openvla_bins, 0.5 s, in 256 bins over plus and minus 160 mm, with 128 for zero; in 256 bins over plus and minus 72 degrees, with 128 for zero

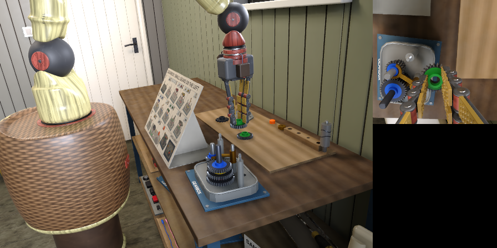R 155 -22 871, 11 93 36, 91 -24 33, 21. Base. Camera 494, -10 -93 -36

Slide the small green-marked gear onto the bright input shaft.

68 154 101 127 125 126 24 128 128 128
